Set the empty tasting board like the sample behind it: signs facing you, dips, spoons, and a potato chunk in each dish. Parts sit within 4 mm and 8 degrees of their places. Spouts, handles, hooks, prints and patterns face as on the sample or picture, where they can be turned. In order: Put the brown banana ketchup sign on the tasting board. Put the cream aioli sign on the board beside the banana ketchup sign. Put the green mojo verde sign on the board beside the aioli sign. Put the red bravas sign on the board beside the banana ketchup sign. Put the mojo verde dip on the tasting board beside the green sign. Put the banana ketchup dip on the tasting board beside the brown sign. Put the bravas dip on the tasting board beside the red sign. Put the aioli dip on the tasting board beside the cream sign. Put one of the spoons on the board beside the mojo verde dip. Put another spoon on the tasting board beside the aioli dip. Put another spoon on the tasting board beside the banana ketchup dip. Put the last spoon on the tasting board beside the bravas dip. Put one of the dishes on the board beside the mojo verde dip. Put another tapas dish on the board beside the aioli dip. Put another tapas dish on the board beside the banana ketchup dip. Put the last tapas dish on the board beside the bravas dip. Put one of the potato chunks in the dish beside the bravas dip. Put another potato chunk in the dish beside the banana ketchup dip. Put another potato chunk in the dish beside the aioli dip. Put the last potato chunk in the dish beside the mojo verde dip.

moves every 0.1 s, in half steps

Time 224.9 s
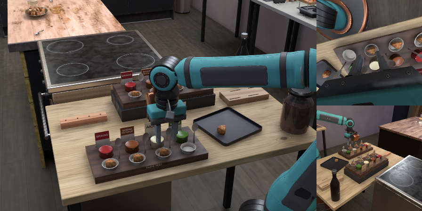C530 R507673496499600500405500469040

R584426532500520500500
R592446550500522500500
R587468564501522498500
R579482571500522498500
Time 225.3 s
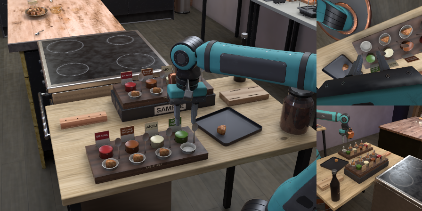C530 R522662504499600500402499482040

R574494575500520498500
R571504577502520498500
R571514579502520498500
R571524578502520498500
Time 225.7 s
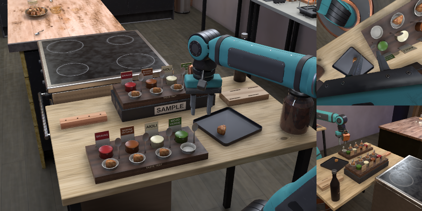C530 R535662517499600499400499495040

R574536576502520498500
R576550572502520496500
R577564567502522498500
R566574555502518498500
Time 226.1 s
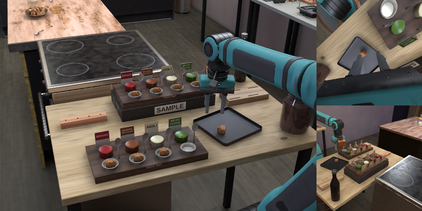C530 R549670530499600500400499508040

R551578540502514498500
R533564523
R515548510
R506526503
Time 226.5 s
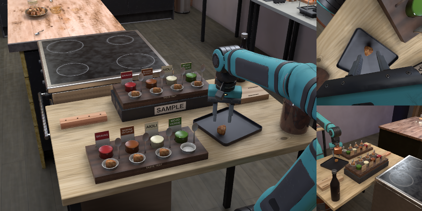C530 R556682536499600500401499514040

hold
hold
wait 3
R500500500
R498500500
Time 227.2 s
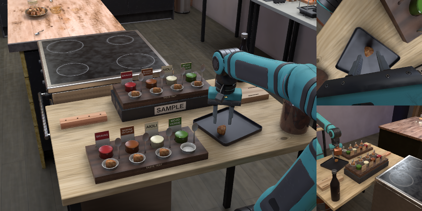C530 R556684536500600501401500514040

hold
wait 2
R502504500
R502512500
R502524498
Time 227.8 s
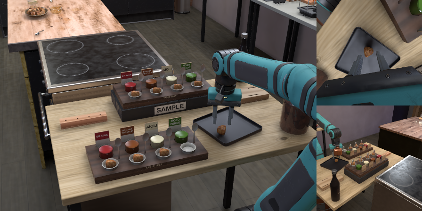C530 R556685536500600501401500514040

R502532498
R500528498
R500520500
R500512498
